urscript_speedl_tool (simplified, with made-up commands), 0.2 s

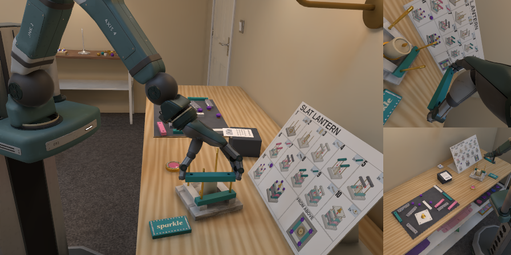R 64 384 613, 6 90 -42, 99 -1 12, 96, tips 15 -21 118, 21 113 120, 4 111 123. Base. Camera 545, 2 39 92, 100 -5 0

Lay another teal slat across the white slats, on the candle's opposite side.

speedl(in_tool([0.255, 0.046, -0.123, -0.19, 0.01, -0.49]), a=5)
rq_move(0)
set_thumb([0.000, 0.000, 0.000])
set_index([0.000, 0.000, 0.000])
set_middle([0.000, 0.000, 0.000])
set_base([0.000, 0.000, 0.00])
